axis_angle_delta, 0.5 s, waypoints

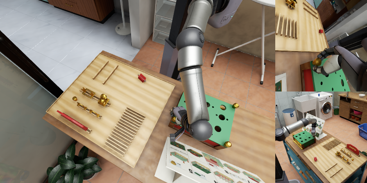R 377 -492 118, 0 0 -100, -95 31 0, 28, tips 12 19 105, 20 60 105, 6 59 105, -8 34 55. Base. Camera 466 -729 748, -43 23 -88, 51 86 -3

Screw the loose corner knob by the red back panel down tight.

position: 0.0 -0.2 0.1; rotation: 0.00 -0.01 1.00 72.9; gripper: 2.8; thumb: 0.0 0.0 0.0; index: 0.0 -0.1 0.0; middle: 0.0 0.0 0.0; ring: 0.0 0.0 -0.1
base: 0.0 0.0 0.0
